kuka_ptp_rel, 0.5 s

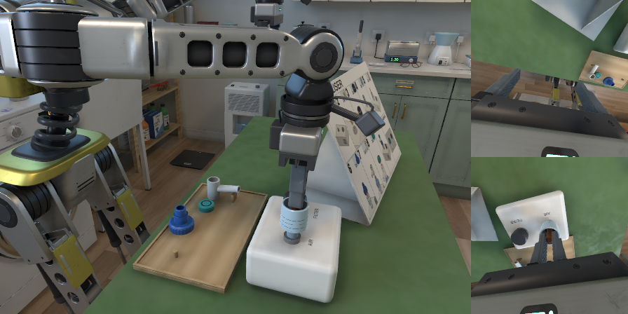R joints 94 18 -98 50 -83 87 -148, 593 -159 980, 0 0 -100, 0 -100 0, 12. L joints 129 51 -117 97 -66 92 -139, 441 268 1119, 0 0 -100, 0 -100 0, 110. Torso joints 432. Camera 638 -601 1251, -28 86 -43, 95 31 1

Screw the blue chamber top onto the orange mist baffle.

R: PTP_REL {A1 1.05, A2 0.76, A3 0.25, A4 1.70, A5 0.23, A6 0.84, A7 0.95}
R: GRIP(26.7)
L: PTP_REL {A1 0.09, A2 0.12, A3 0.01, A4 0.18, A5 -0.01, A6 0.01, A7 0.08}
